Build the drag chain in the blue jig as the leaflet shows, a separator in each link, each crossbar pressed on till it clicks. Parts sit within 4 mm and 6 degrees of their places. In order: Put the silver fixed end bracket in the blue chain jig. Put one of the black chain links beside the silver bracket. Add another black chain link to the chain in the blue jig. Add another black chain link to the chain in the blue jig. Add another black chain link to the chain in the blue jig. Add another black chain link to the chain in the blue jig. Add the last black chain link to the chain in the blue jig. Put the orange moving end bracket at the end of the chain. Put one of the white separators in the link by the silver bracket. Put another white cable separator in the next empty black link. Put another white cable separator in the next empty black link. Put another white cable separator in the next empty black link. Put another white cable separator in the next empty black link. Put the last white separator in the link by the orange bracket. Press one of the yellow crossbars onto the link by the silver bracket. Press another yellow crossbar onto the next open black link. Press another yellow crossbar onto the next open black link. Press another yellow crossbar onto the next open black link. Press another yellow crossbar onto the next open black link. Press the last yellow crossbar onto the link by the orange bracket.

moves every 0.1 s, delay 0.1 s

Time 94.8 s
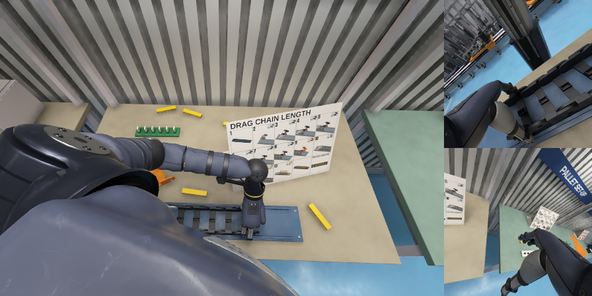C560 R646584253500600500555500584096t515488623i521606624m504606625r487607622l472604602e616548155 L521680280499600500502500600087t514506625i523403625m506403626r490457555l478458550e449617313

L500506499
hold
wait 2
L500501499t501483503i500512501m499509500
L500500499t500493501i500504500m500504500
L500499499500500500500t500501500i500499500m500499500
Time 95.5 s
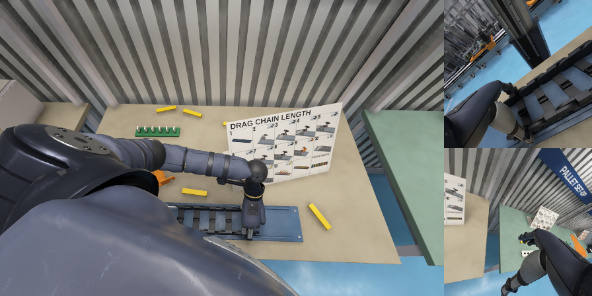C560 R646585253500600500555500584096t515488623i521606624m504606625r487607622l472604602e616548155 L521681280499600499503501600088t515507625i524404625m506403626r490457555l478458550e450618312

L499497500t500501499i500498500m500498500
L499494500t500502499i500497500m500496500
L500491500i499499501m500496500
L500485500t500503500i500495500m500494500r500501502l500501501
L500480501t500503500i500494499m500495500r500502506l501502505
